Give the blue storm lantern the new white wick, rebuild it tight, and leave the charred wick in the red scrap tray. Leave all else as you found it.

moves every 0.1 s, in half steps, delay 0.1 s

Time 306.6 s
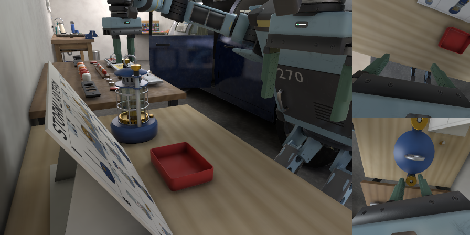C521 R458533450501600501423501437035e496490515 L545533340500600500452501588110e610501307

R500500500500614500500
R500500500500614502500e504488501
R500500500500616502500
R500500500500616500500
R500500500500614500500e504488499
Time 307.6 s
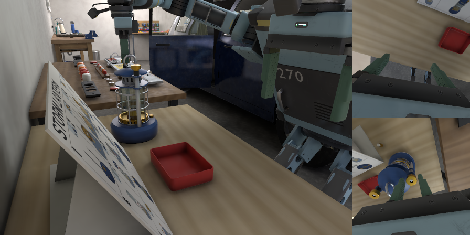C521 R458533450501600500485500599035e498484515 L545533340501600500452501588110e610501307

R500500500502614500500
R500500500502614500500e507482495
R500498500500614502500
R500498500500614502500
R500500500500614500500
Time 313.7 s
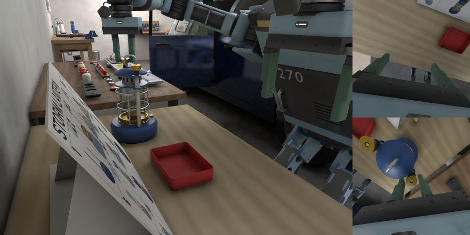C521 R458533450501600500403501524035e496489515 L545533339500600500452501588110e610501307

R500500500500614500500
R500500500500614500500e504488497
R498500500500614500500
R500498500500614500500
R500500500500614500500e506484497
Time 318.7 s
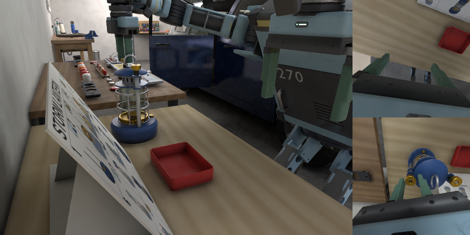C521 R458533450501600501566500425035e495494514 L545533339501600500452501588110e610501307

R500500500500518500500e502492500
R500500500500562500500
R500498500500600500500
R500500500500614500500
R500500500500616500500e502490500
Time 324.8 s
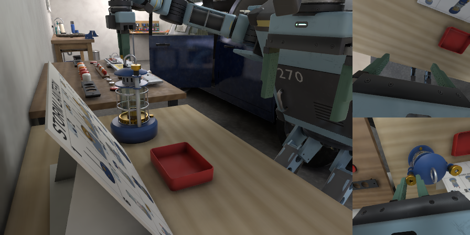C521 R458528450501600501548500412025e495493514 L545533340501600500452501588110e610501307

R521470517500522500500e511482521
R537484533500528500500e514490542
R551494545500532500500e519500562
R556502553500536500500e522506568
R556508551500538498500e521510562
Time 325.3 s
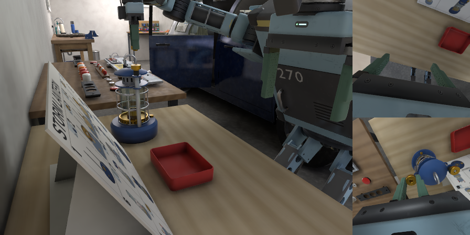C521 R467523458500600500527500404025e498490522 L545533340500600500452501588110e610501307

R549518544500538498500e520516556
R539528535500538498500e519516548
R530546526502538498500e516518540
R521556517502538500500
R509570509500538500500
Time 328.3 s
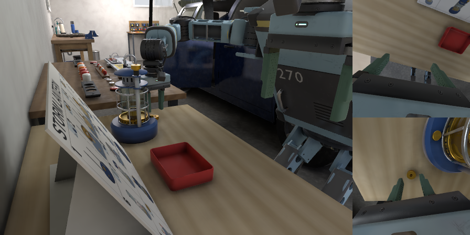C521 R478577469501600500417501444042e502511540 L545533340501600500452501588110e610501307

R500396500500536498500e506460501
R500394500500538498500e504464497
R502398500502538500500e503464495
R500396498502536500500
R500398498500536500500
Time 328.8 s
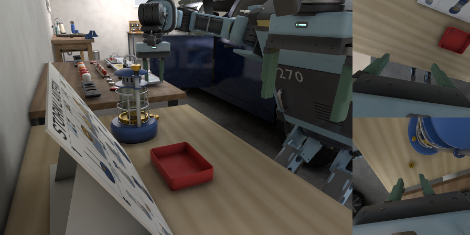C521 R479550469501600500403501475042e504501541 L545533339501600500452501588110e610501307

R499404492500538500500
R498412486500538500500
R494424473502536500500
R492436461502536500500e490458455
R491448449500536500500e489458447
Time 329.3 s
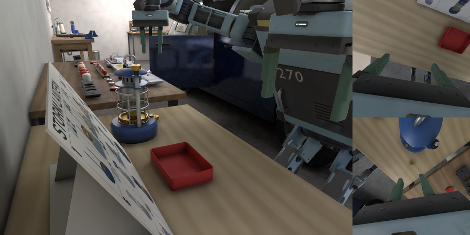C521 R478526464501600500400501509042e503492535 L545533340501600500452501588110e610501307

R487460437500536500500e487462439
R485476423500538500500
R484486411500538500500
R480496404500536502500
R480500402500536502500
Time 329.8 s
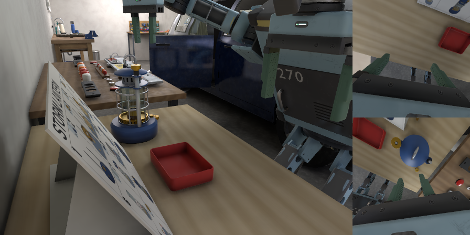C521 R474518445502600500410501543042e499482517 L545533340501600500452501588110e610501307

R483502407500534500500
R484504417500530500500
R488512445498524502500
R494520475498516502500
R497514494500508500500
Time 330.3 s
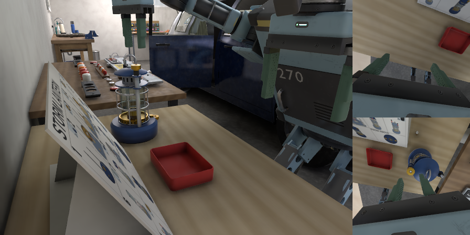C521 R470520425501600500425501566042e498480495 L545533339501600500452501588110e610501307

R500506498500502500500
hold
hold
R500514500
R500530502
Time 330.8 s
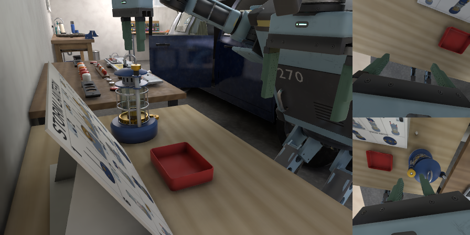C521 R470521424501600500426501567042e497481494 L545533339500600500452501588110e610501307

R500544502e495512509
R500548500
R500542500
R500530500
hold
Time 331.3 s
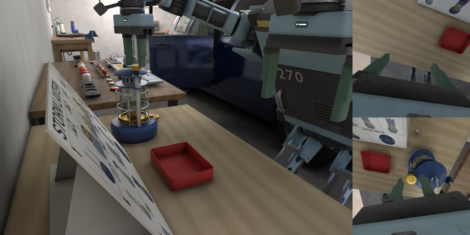C521 R470532424501600500426501567042e496485496 L545533339501600500452501588110e610501307

R500504500
hold
R500500500500500500460
R500500500500500500460
R500500500500500500466
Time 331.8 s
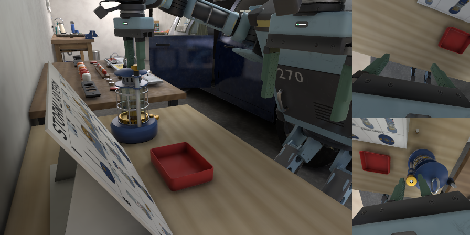C521 R470533424501600500426501567027e495485496 L545533339500600500452501588110e610501307

hold
R500500500500492500500
R500502500500480500500
R500502500500470500500
R500504500500466500500
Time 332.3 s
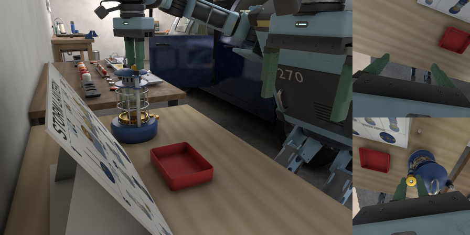C521 R470533424501600500420501560025e495486496 L545533339500600500452501588110e610501307

R500504500500472500500
hold
hold
hold
R500504500500452500500
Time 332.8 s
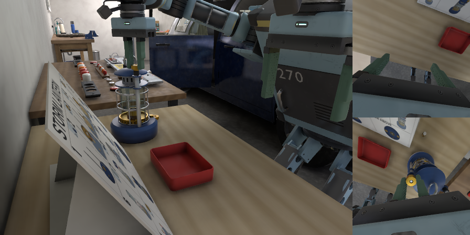C521 R470533424501600500412501547025e495487496 L545533340500600500452501588110e610501307

R500504500500404500500
R500502500500386498500e496512499
R500502500500384498500
R500502500500384498500
R500502500500384498500e498508500
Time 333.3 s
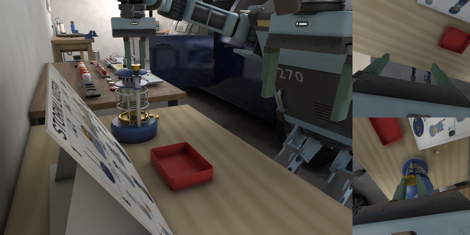C521 R470533424501600501407501463025e494489496 L545533340500600500452501588110e610501307

R500502500500384498500
R500502500500384498500
R500502500500384498500
R500502500500384498500
R500500500500384498500e497506496
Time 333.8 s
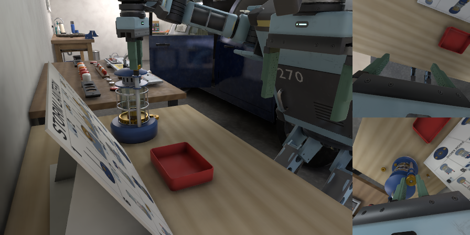C521 R470533424500600500488500401025e493492496 L545533340500600500452501588110e610501307

R500500498502384498500
R500500498502384498500
R500500498500392498500
R500500498500430498500
hold
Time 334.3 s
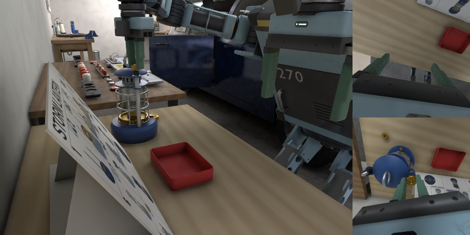C521 R470533424501600500578500437025e493494495 L545533340500600500452501588110e610501307

hold
R500500498500500500500
hold
R500500498500500500510
hold
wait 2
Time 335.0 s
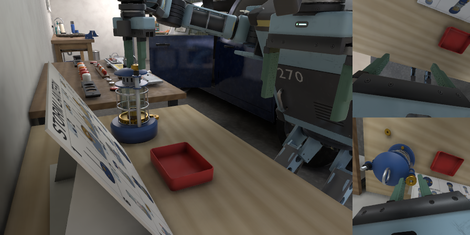C521 R470533424501600500581500441035e493495495 L545533339501600500452501588110e610501307

R500500500500508500500
R500500500500548500500
R500500500500590500500e502488498
R500500500500610500500
R500498500500614500500
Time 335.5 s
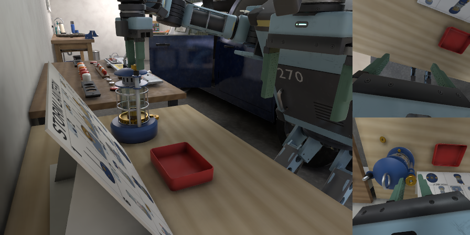C521 R470533424501600501557500418035e493494495 L545533339501600500452501588110e610501307

R500500502500614500500
R500500500500614500500e505484503
R500500500500616500500
R500498500500616500500
R500500500500614500500
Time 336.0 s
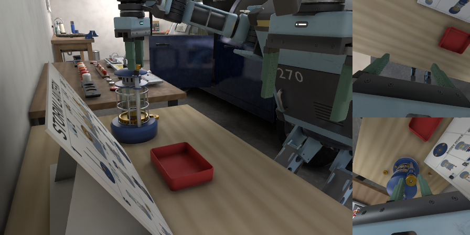C521 R470533424501600500456501410035e494491496 L545533340500600500452501588110e610501307

R498500500500614500500
R500500500502614500500e504488497
R500500500502614500500
R500500500500614502500
R500500500500616502500e506482503
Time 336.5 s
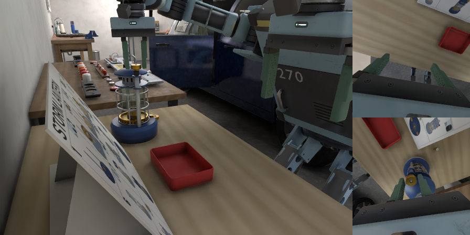C521 R470533424502600501400502493035e494488496 L545533339501600500452501588110e610501307

R500500500500616500500
R500498500500614500500
R500500500500614500500
R500500500500614500500e506482499
R500500500500614500500
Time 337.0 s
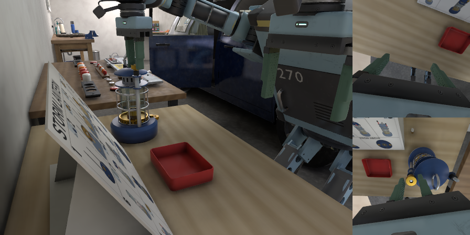C521 R470533424501600500446501584035e496485496 L545533339501600500452501588110e610501307

R500500500500614502500
R500500500502614502500
R500500498500614500500e509480495
R500500500500616500500
R500498502500616500500
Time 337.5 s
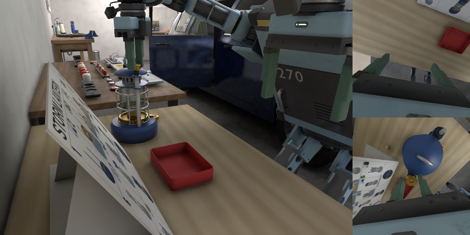C521 R470533424501600500546499589035e498480495 L545533339501600500452501588110e610501307

R500498500500614500500
R500500500500606500465
R498500500500568500500
hold
hold
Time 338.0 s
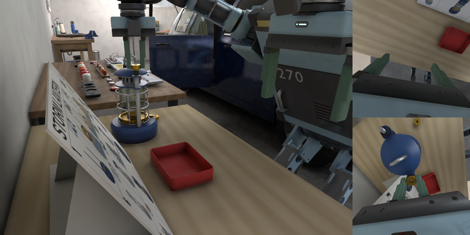C521 R470533424501600500599499517026e499476495 L545533339500600500452501588110e610501307

R500500500500492500500
R500500500500452500500
R500500500500410500500e494510501
R500500500500390500500
R500500500500386500500
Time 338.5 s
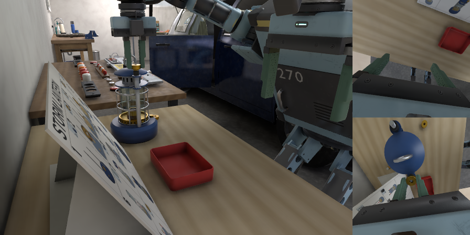C521 R470533424501600500588499547025e499478495 L545533340500600500452501588110e610501307

R500500500500386500500
R500500500500386498500
R500500500500386498500e494514501
R500500500500386500500
R500500500500384500500
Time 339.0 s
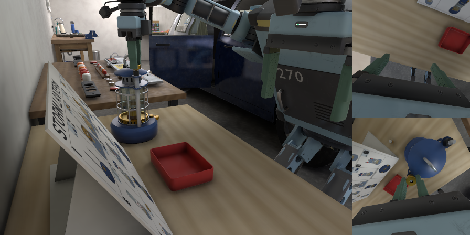C521 R470533424501600500503500600025e497482496 L545533339500600500452501588110e610501307

R500500500500384500500
R502500500500386500500
R500502500500386498500e496512499
R500502500500386498500
R500502500500386500500
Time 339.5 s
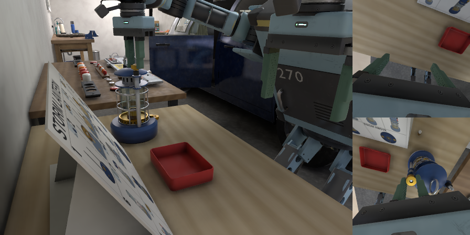C521 R470533424501600500414501552025e495486496 L545533339501600500452501588110e610501307

R500502500500384498500
R500502500500384498500e498508500
R500502502500386498500
R500502500500386498500
R500502500500386498500
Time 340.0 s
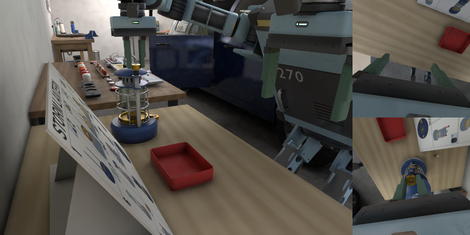C521 R470533424501600500413501451025e494489496 L545533339500600500452501588110e610501307

R500502500500386498500
R500502500500384498500
R500502500500384498500e497508496
R500502500500386498500
R500502500500386498500
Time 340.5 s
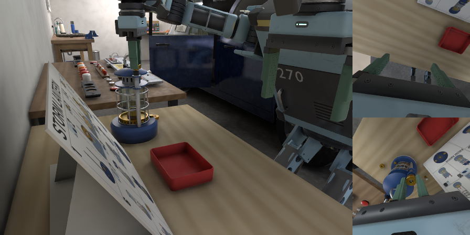C521 R470533424501600500500500400025e493493495 L545533340500600500452501588110e610501307

R500502500500384498500
R500502500500392500500e498506498
R500502500500432500500
hold
hold
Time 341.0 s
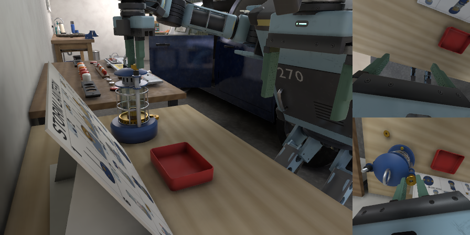C521 R470533424501600500580500439025e493494495 L545533340500600500452501588110e610501307

hold
R500502500500500500510
hold
hold
hold
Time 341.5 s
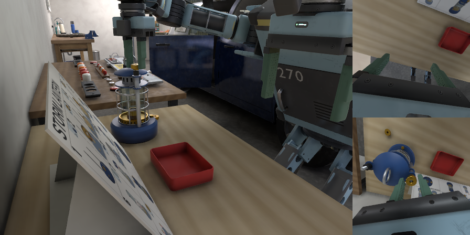C521 R470533424501600501581500441035e493495495 L545533340501600500452501588110e610501307

R500500498500508500500
R500500498500546500500
R500500500500590500500
R500498500500610500500e504484501
R500498500500614500500
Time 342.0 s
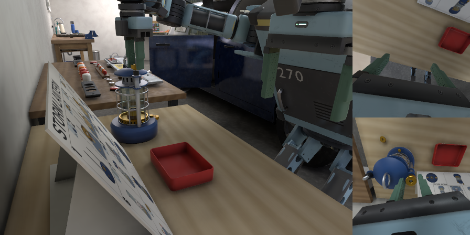C521 R470533424501600500557500418035e493494495 L545533339500600500452501588110e610501307

R500498500500616500500
R500500500500614500500
R500502500502614500500
R500500500502614500500e504488501
R500498500500614500500
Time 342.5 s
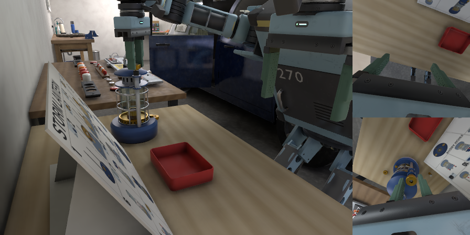C521 R470533424501600501457501410035e494492495 L545533340500600500452501588110e610501307

R500498500500616502500
R500502500500616502500e505486503
R500502500500614500500
R500498500500614500500
R500500500500614500500
